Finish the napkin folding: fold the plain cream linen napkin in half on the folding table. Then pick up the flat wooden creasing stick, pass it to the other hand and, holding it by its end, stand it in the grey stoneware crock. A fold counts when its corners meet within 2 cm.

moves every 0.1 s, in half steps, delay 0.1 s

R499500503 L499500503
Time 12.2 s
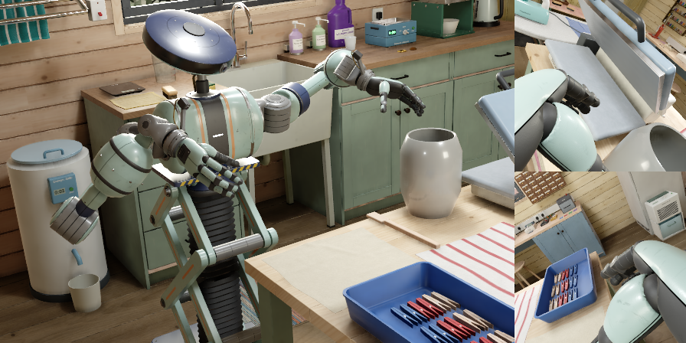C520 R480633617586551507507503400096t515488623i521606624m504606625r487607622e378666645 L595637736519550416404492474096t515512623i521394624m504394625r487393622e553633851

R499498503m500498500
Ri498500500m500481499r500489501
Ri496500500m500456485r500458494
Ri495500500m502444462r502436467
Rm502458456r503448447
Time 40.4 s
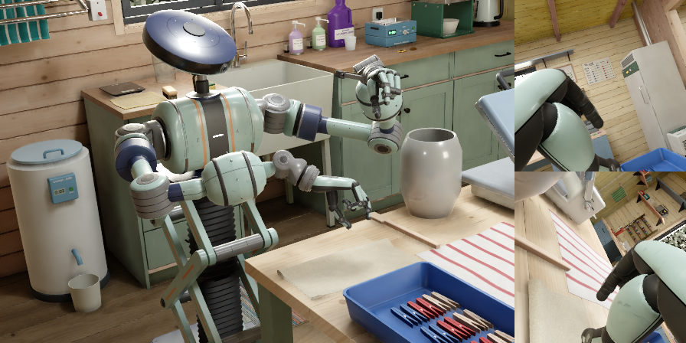C520 R551674641537585463592463508021t515522624i516572625m506544574r490540566e429648643 L569611665490563423478574563025t515481625i515426626m506457574r490460566e586663766

R529502568475478513500e546430519 L502448569487534496500
R526504568476478515500e551446523 L502450569484534495500
R529502568476478515500e555456528 L502446569484536495500
R527506569477480512500e555456532 L501452567486536494500
R526504568475478513500e555456537 L501450567486534494500
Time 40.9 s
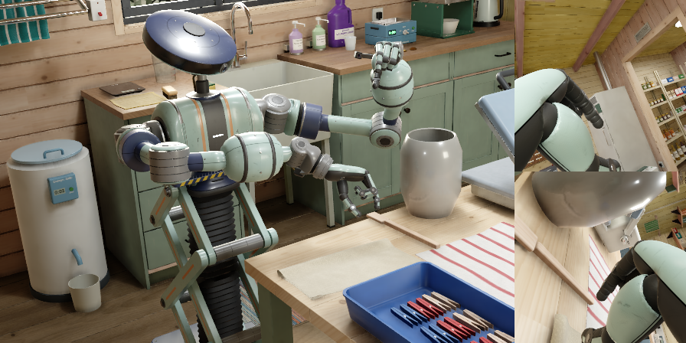C520 R559676659536579451592479534021t515522624i516572625m506544574r490540566e442631649 L569596683467553422502583555025t515481625i515426626m506457574r490460566e588662774

R527504565475478513500e553468538 L499450566486534494500
R526504563477480512500e553472540 L498452562487532496500
R522504559479482511500e548486536 L500456556487530496500
R514502544484486508500e533508521 L497468542491522496500
R509502527491492505500e521518509 L498482526495514498500
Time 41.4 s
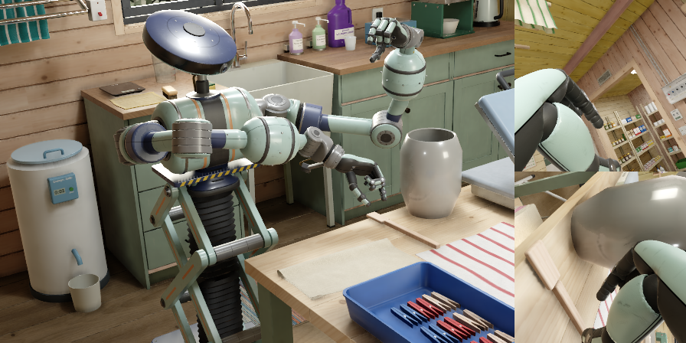C520 R566677673538572441585498552021t515522624i516572625m506544574r490540566e453623659 L568584699449546427519589542025t515481625i515426626m506457574r490460566e587659769

R503502514e512512505 L498490513
R499500507498498501500e507512501
hold
hold
hold
hold
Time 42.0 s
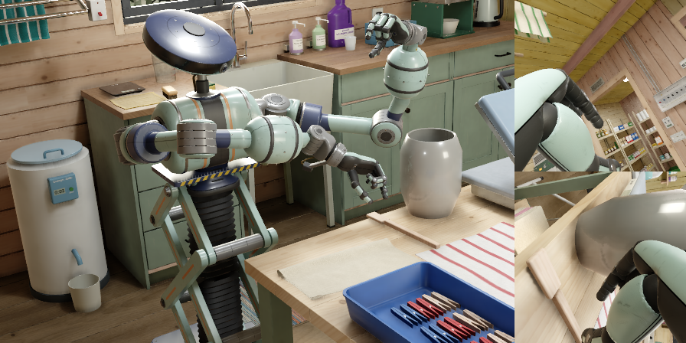C520 R567677675538571440584500554021t515522624i516572625m506544574r490540566e455624659 L568583700447545428521589541025t515481625i515426626m506457574r490460566e587659768

R496500502
hold
hold
R497500504
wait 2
R505508502
R516518496500502500500
R528530492500504500500
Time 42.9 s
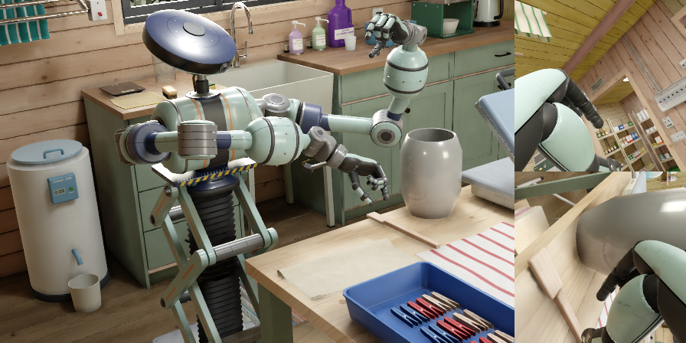C520 R569680674537571440585500553021t515522624i516572625m506544574r490540566e456625660 L568583700447545428521589541025t515481625i515426626m506457574r490460566e587659768

R534538491e536530522
R529540491500502500500
R518534495 L497498504
R507532501
R501530502t500501500i499499500e508544498
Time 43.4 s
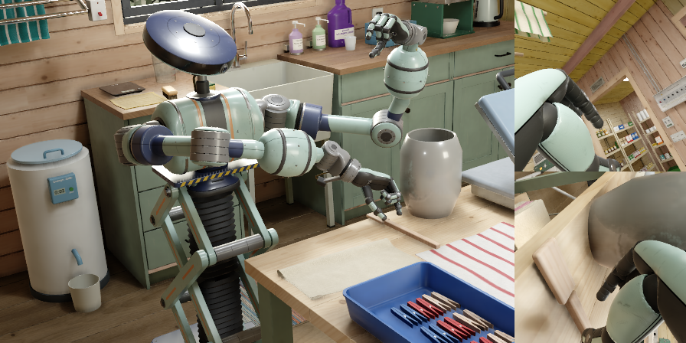C520 R576689672536571440586500552021t515522624i516572625m506544574r490540566e462632664 L568583700447545428521589541025t515481625i515426626m506457574r490460566e587659768

R499526503t500505500i499495500e508542498
R496522502e504532498
R497512504i500494500
Rt500503500i500494500
Rt501503500i501494500
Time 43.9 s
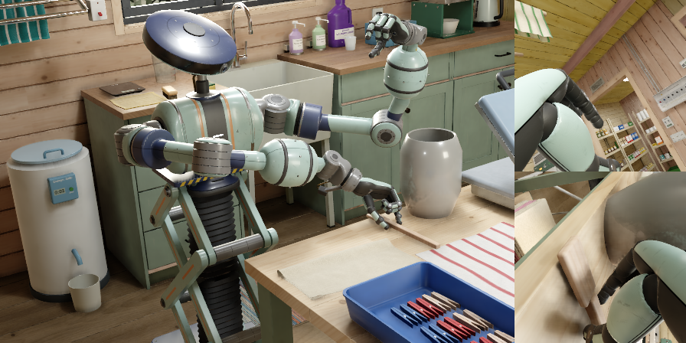C520 R576694672537571440586500552014t515526624i515567626m506543574r490540566e463637663 L568583700447545428521589541025t515481625i515426626m506457574r490460566e587659768

Ri501494500
Rt500503500i501493499
Rt500503500i501493499
Rt500504500i501493499
Ri501495500
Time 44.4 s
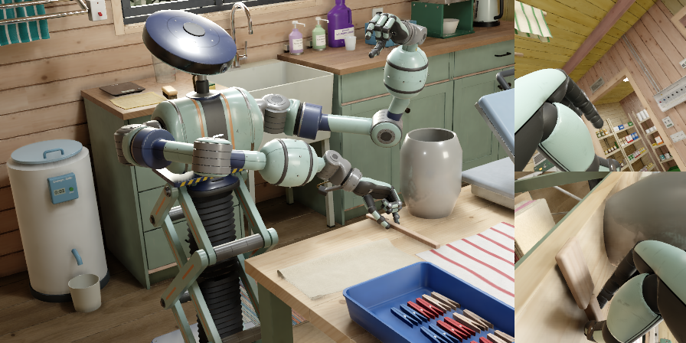C520 R576694672537571440586500552006t515531624i516560626m506543574r490540566e463637663 L568583700447545428521589541025t515481625i515426626m506457574r490460566e587659768

Rt500504500i501495500
Rt500505499i501494498
Rt502516495i503483493m500500497r500500497
Rt503527489i505473486
Rt504529487i506471485m500500497r500500497
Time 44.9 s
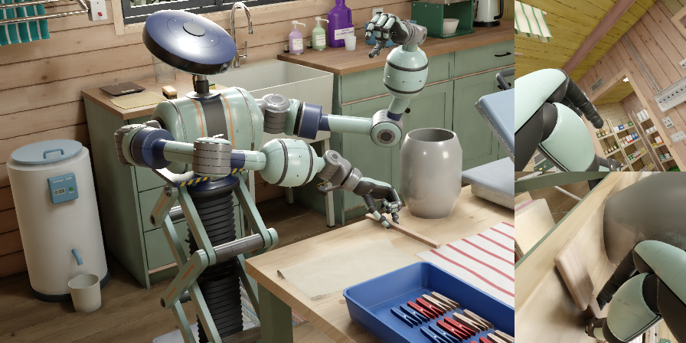C520 R576694672537571440586500552002t515533624i516557625m506544572r490540564e463637663 L568583700447545428521589541025t515481625i515426626m506457574r490460566e587659768

Rt504529487i506471485m500500497r500500497
R495500503t503529487m500500497
R494488501m500500497r500500497
R492474502m500500497r500500497
R490448503t502522492i504477490m500500497e496460505
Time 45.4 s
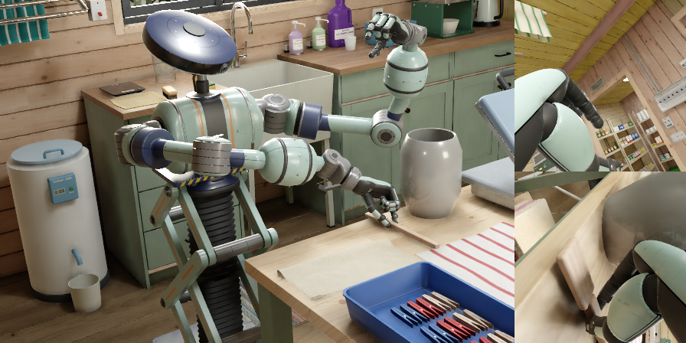C520 R575691672537571440586500552002t515534624i516557625m506544568r490540560e462635663 L568583700447545428521589541025t515481625i515426626m506457574r490460566e587659768

R486428503t502513496i503485495m500500497r500501497e491434509
R479416502502496499500t502514495m500500497e481422507
R471418506503490496500t502512496i501485494m500500497e471416509
R462420509503482494500t502513496i501485494m500501498r500501499e456406512
R451420514504474491500e449396522
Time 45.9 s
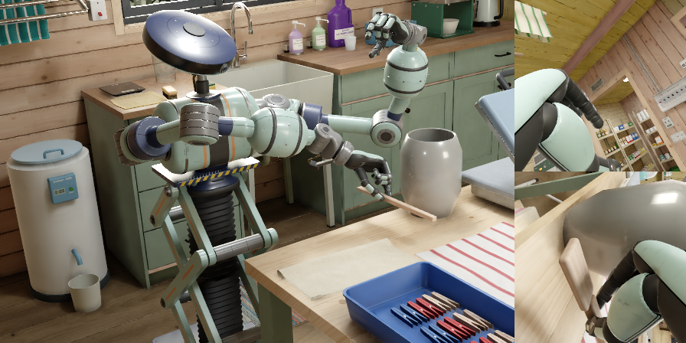C520 R569670672543571444581497559003t515533624i516557625m506544563r490542557e454610665 L568583700447545428521589541025t515481625i515426626m506457574r490460566e587659768

R448428518506470490500t503517494i503483493m500501499r500501499e452392541
R450436517508470489500t504522492i504479491r500501499e465396566
R451432510507472487500t504525490i504476489e467414562
R447430512507470487500t504527489i505474487e462442536
R445434515508468489500t504530487i506471485e458472506
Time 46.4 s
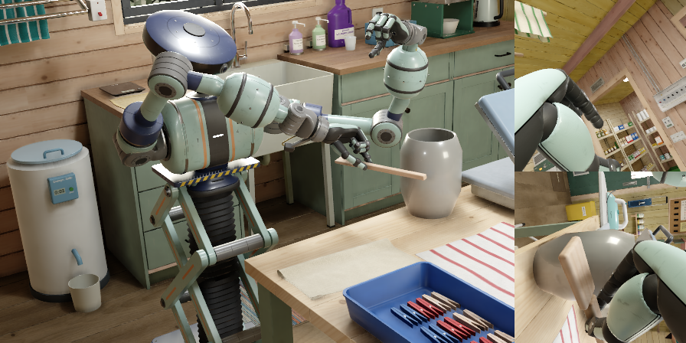C520 R558649676565567464560484578003t515533624i516557625m506545563r490543555e437585675 L568583700447545428521589541025t515481625i515426626m506457574r490460566e587659768

R447436514508468489500e456494480
R450434513506466490500e457510466
R453432513506466490500e460522458
R452432512508468489500e463528456
R452430512507468487500
